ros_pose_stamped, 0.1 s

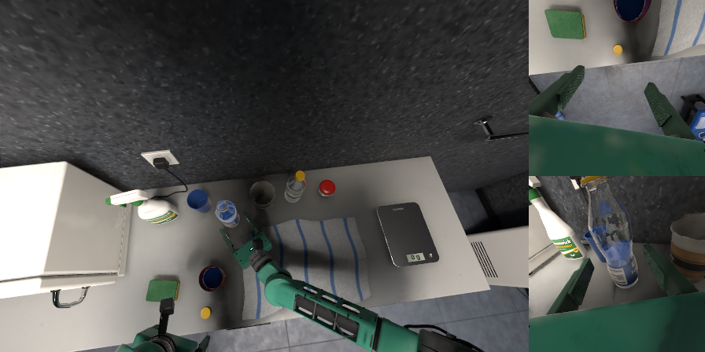R 418 22 103, 95 26 -18, 26 -96 0, 84. L 184 216 217, 0 0 -100, -59 -81 0, 104. Base. Head -22 68. Camera 253 -21 864, 35 -14 -93, -37 -93 0
right_pose: {position: {x: 0.4182, y: 0.0216, z: 0.1034}, orientation: {x: -0.761, y: -0.102, z: -0.634, w: 0.086}}
right_gripper: {position: 0.0845}
left_pose: {position: {x: 0.1842, y: 0.2163, z: 0.2168}, orientation: {x: 0.951, y: -0.309, z: 0.002, w: 0.001}}
left_gripper: {position: 0.1037}
base: {forward: 0.0000, left: 0.0000, turn_left: 0.000}
head: {pan: -0.382, tilt: 1.186}

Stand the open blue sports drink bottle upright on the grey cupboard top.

right_pose: {position: {x: 0.3827, y: 0.0111, z: 0.1323}, orientation: {x: -0.760, y: -0.102, z: -0.636, w: 0.086}}
left_pose: {position: {x: 0.1844, y: 0.2163, z: 0.2169}, orientation: {x: 0.951, y: -0.309, z: 0.002, w: 0.000}}
